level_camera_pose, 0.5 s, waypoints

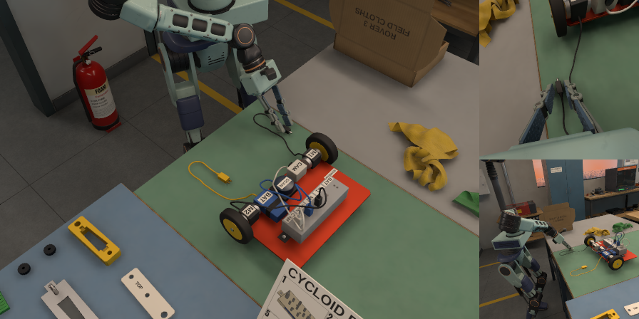R 106 1000 976, 43 81 -39, -68 1 -73, 26. Base. Camera 1029, -2 77 64, 100 2 0
R527750494543581461432501427026 B500500500

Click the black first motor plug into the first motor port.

R527751494543582461432501427000
